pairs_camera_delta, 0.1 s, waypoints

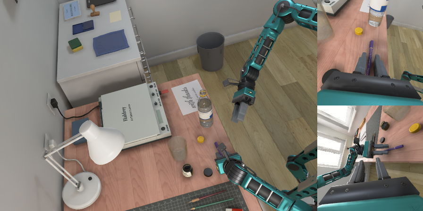R 323 53 1299, -32 91 -28, -26 20 95, 34. L 266 209 1337, -8 -18 98, 96 -29 3, 25. Camera 1919, -19 -67 -72

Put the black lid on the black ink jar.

R: position x=+0 y=+0 z=+0 | L: position x=+0 y=-1 z=+0 rotation rx=+0.3 ry=+0.0 rz=-0.2 grip=+29
